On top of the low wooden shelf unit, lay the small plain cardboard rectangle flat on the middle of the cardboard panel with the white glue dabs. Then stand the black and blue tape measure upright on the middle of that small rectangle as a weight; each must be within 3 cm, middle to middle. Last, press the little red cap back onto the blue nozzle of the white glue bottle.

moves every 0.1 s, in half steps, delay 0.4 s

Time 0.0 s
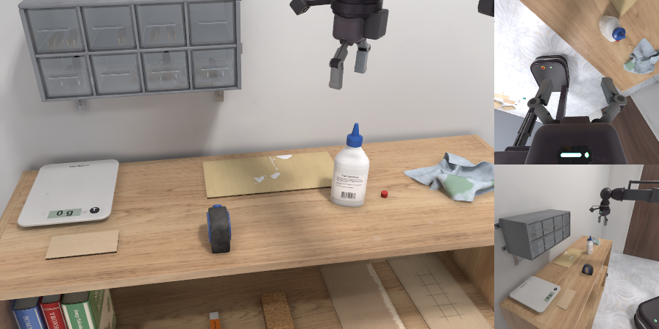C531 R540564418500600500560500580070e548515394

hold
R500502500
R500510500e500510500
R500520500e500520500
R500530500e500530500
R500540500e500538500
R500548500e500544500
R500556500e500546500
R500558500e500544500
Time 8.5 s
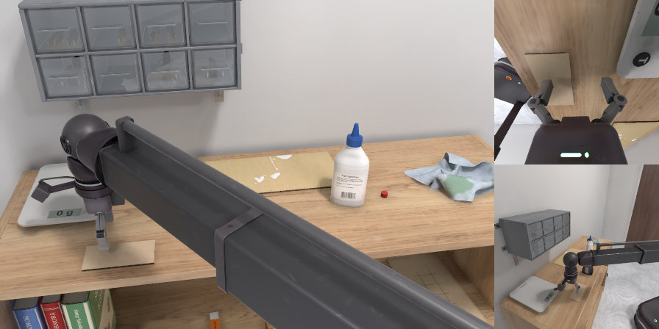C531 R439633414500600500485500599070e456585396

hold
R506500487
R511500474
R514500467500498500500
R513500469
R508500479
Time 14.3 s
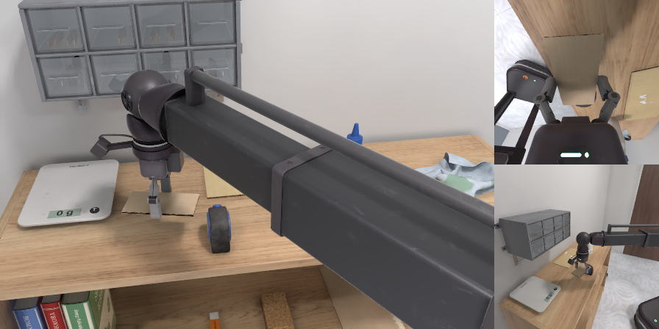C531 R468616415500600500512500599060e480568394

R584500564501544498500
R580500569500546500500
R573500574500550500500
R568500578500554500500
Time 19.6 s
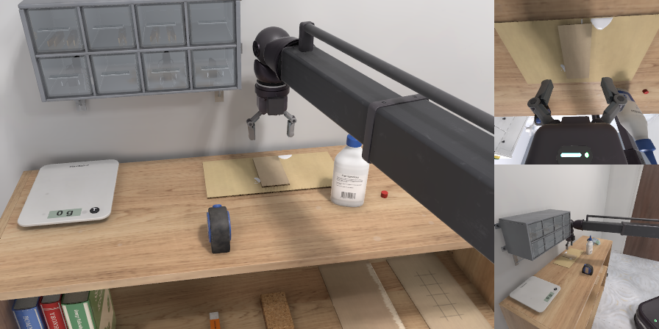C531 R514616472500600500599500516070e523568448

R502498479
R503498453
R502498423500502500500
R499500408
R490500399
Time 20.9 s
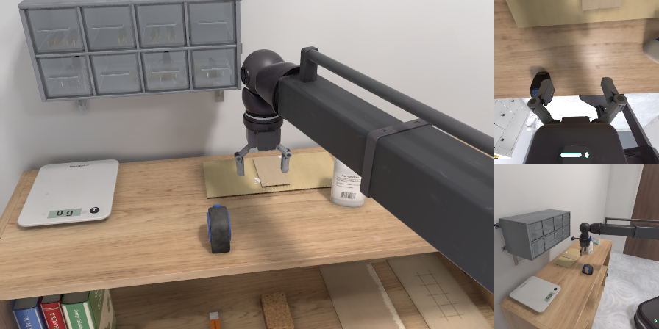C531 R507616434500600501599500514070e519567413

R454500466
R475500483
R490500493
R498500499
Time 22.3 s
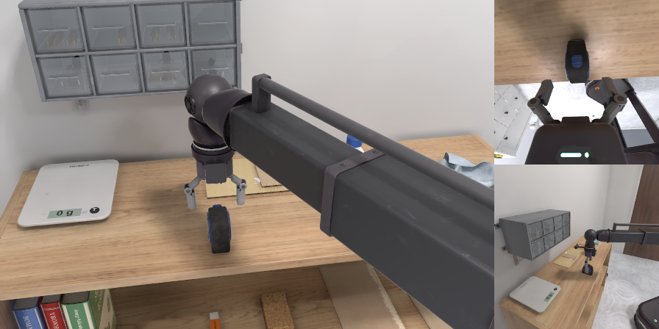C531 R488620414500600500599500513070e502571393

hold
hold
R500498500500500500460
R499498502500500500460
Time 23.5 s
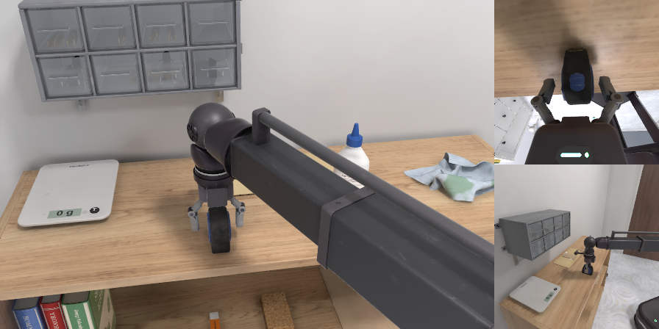C531 R488630415500600500599500513060e502581393

hold
R500500500500500500493
R500500500500500500504
hold
hold
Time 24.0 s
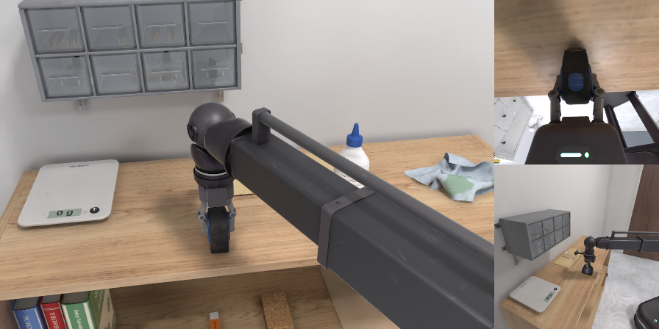C531 R488630415500600500599500513032e502581393

hold
hold
R500498500
R500486500e500486500
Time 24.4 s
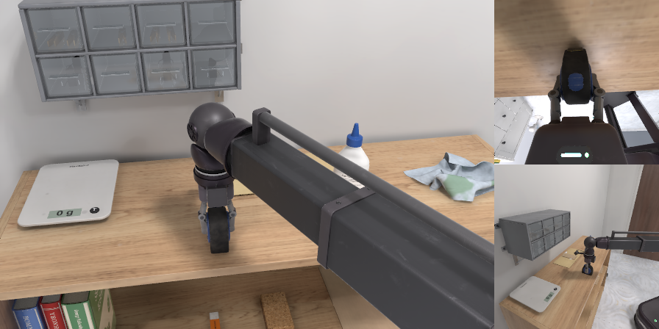C531 R488630415500600500599500513032e502581393

R500470500e500472500
R500460500e500462500
R500464500e500468500
R500480500
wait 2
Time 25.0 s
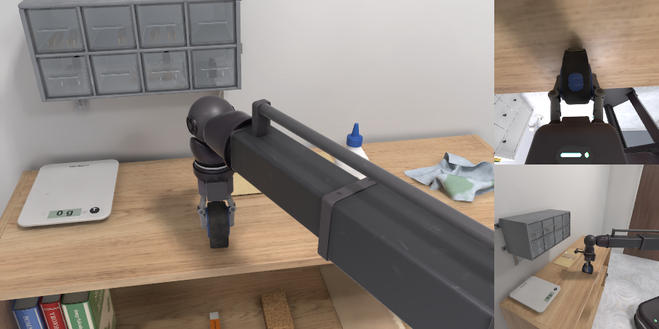C531 R488626415500600500599500513032e502578393

hold
hold
R515500514
R534500530
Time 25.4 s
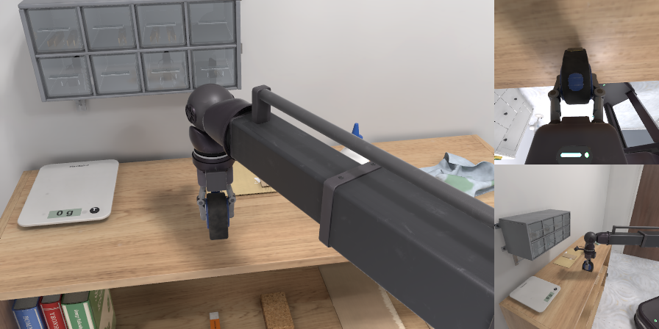C531 R488622415500600500599500513032e502574393

R551500550
R561500566
R562500578
R558500582500498500500
R549500585
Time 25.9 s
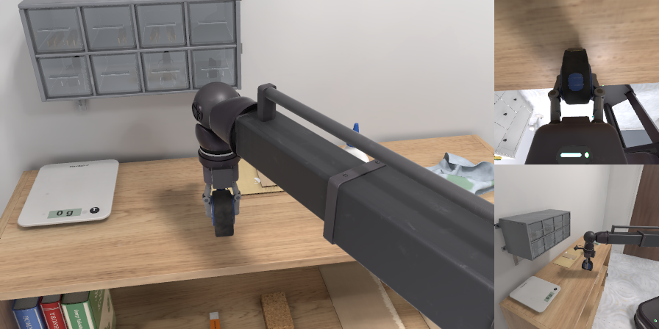C531 R492623418500600500599500513032e505574396

R543500588
R536500594
R528500597500498500500
R519500597
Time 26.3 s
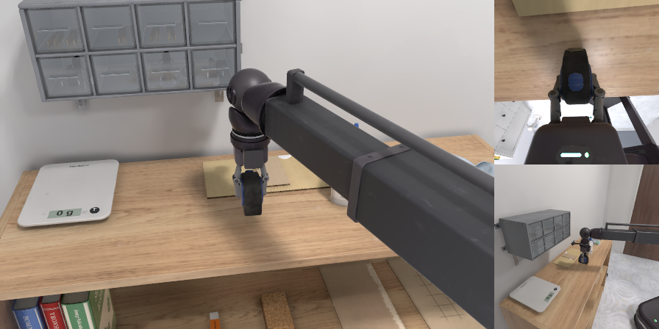C531 R504623434500600499599500513032e515574411

R514500594
R507500577
R504500555
R502498528
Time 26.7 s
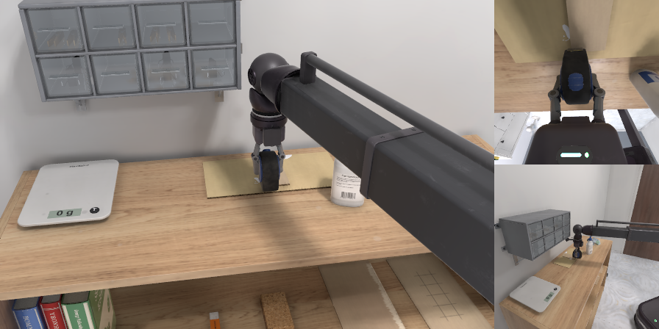C531 R512623454500600499599500514032e522574431

R500498509
hold
hold
R500500500
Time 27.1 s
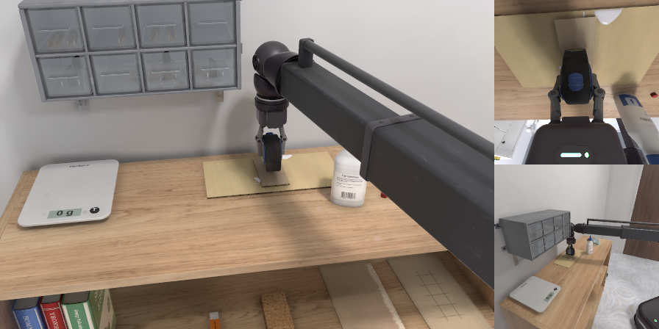C531 R514623471500600499599500515032e523574447

R500510500e499512497
R501522498e499526497
R501530498e499532497
R500524500e501526498
Re500514500
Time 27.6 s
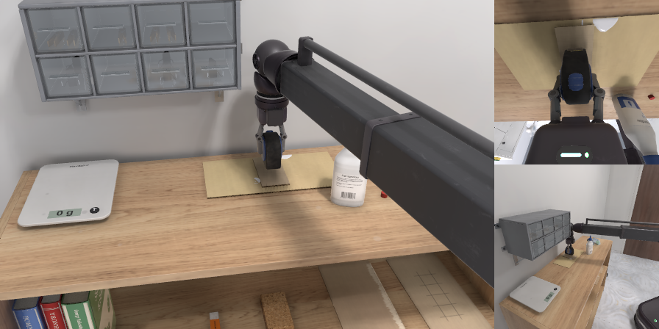C531 R514623472500600499599500515032e523574448

hold
hold
hold
hold
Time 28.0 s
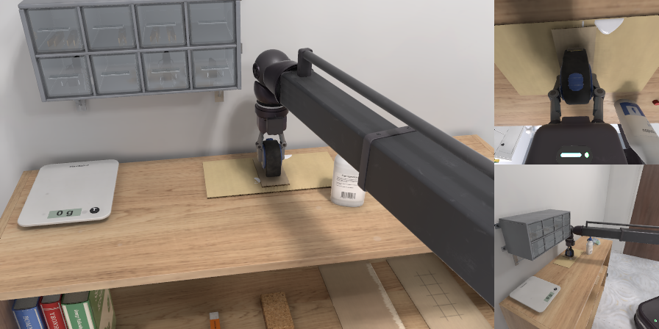C531 R514628472500600499599500515032e523579448

R500502500
R500504500
R500498500
hold
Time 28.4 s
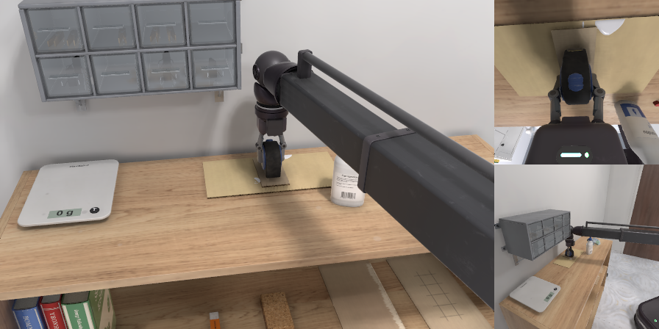C531 R514628472500600499599500515032e523579448

hold
hold
hold
R500500500500500500529
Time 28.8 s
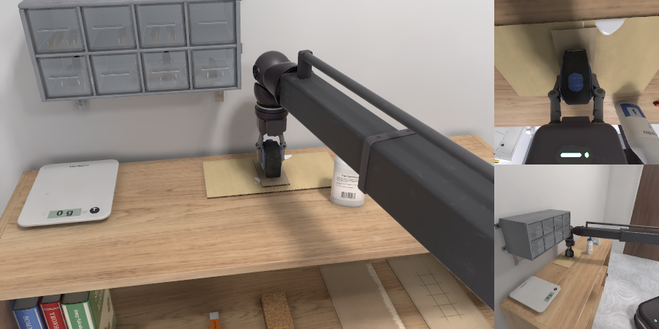C531 R514628472500600499599500515032e523579448

hold
hold
hold
hold
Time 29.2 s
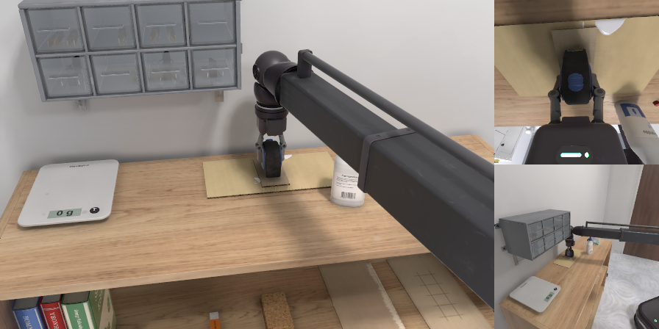C531 R514628472500600499599500515032e523579448

hold
hold
hold
R500498500
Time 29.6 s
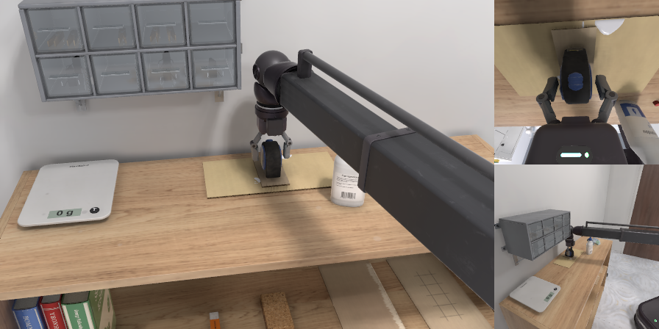C531 R514628472500600499599500515060e523579448

R500486500e500486500
R500468500e500470500
R500452500e500458500
R500444500e500454500
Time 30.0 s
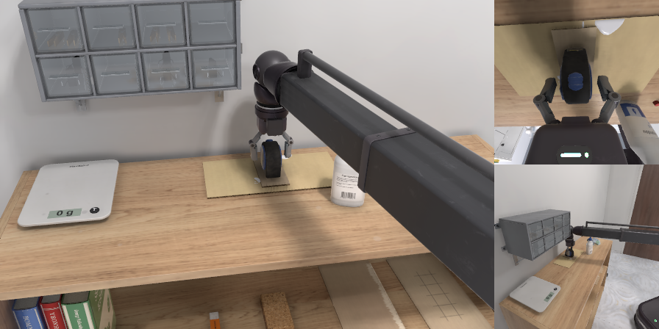C531 R514628472500600499599500515061e523579448

R500442500e500456500
R500444500e500456500
R500452500e500456500
R500470500e500470500
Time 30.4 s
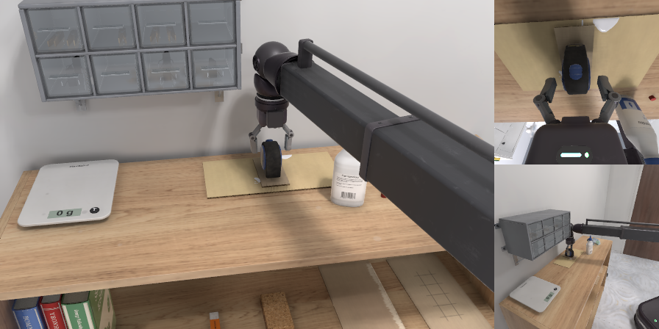C531 R514622472500600499599500515061e523573448

hold
hold
hold
hold
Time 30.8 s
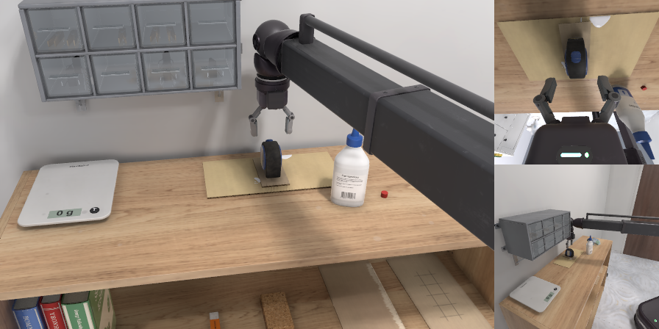C531 R514612472500600499599500515061e523563448

R522498504502496501471
R548500511504492500500
R579500517506488501500
R597500521508484502500
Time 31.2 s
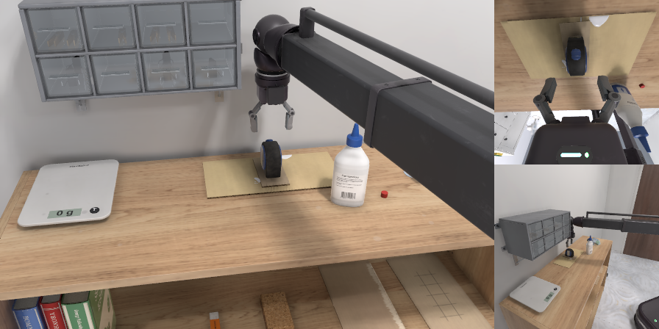C531 R514611472500600499599500515061e523562448

R607498519512480504500
R609498514512478504500
R609496509513476504500
R607496504513474504500
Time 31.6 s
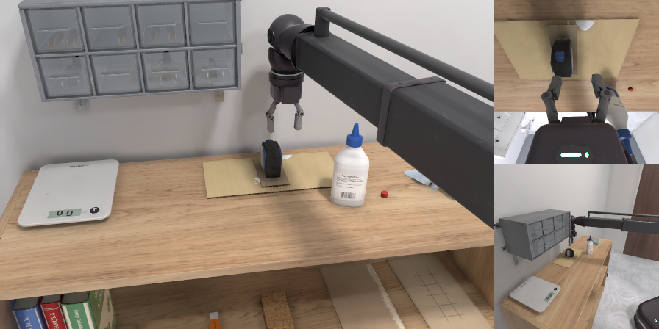C531 R524611474500600502598500520039e531562449

R607496491515470505500
R604494475518466509500
R588492452519462512500
R569488429520458514500
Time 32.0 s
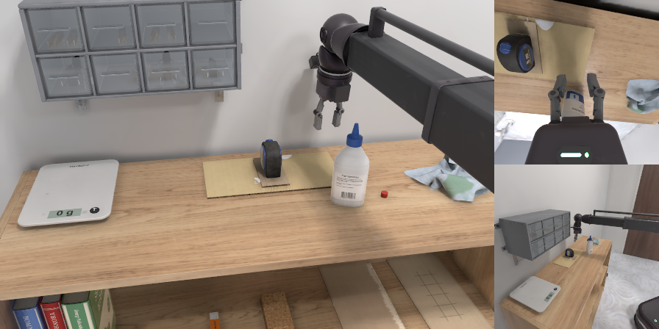C531 R547610477495599510593501536032e554562448

R536488409520458514500
R508488399515462514500
R488490416510470512500
R485494441507480508500
